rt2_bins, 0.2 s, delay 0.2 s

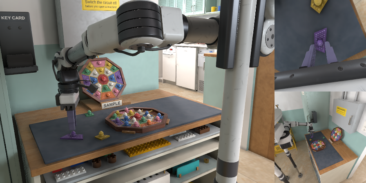R 495 506 58, 1 0 -100, -98 19 -1, 25. Base. Camera -309 513 365, 93 -29 -24, -30 -95 -3

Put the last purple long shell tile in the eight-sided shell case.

0 127 128 122 128 128 128 196 128 128 128
